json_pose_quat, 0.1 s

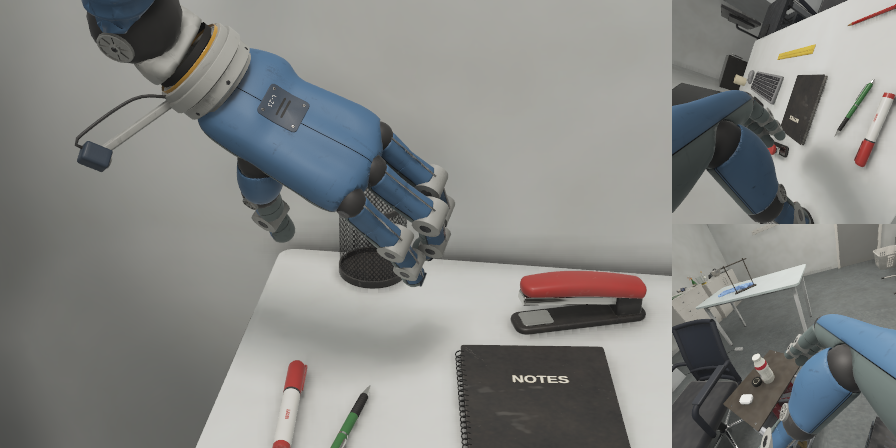R 715 -51 227, 51 54 -67, 69 -72 -5, 154, tips 26 -17 196, 37 167 199, 7 168 200, -22 168 194. L 405 554 133, -23 45 -86, -89 -45 0, 129, tips 26 3 198, 37 -152 200, 7 -152 199, -22 -153 194. Camera 1207 -11 696, -72 50 -48, 58 82 -2
{"right": {"position": [0.715, -0.051, 0.227], "rotation": [0.173, -0.853, -0.329, -0.367], "gripper": 0.154, "thumb": [0.026, -0.017, 0.196], "index": [0.037, 0.167, 0.199], "middle": [0.007, 0.168, 0.200], "ring": [-0.022, 0.168, 0.194]}, "left": {"position": [0.405, 0.554, 0.133], "rotation": [0.138, -0.820, 0.507, 0.225], "gripper": 0.129, "thumb": [0.026, 0.003, 0.198], "index": [0.037, -0.152, 0.200], "middle": [0.007, -0.152, 0.199], "ring": [-0.022, -0.153, 0.194]}}

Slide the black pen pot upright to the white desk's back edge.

{"done": true}
